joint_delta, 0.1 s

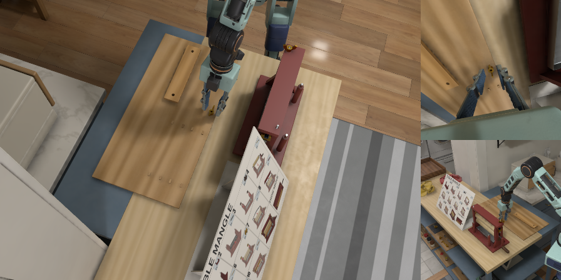R joints 1 45 -14 100 18 27 -4, 569 -120 46, 15 -6 -99, 37 93 0, 34. Torso joints 437. Base. Camera 1169 -136 1108, -42 2 -91, -8 100 5

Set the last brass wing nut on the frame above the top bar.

R504512505496503490498500 B500500500
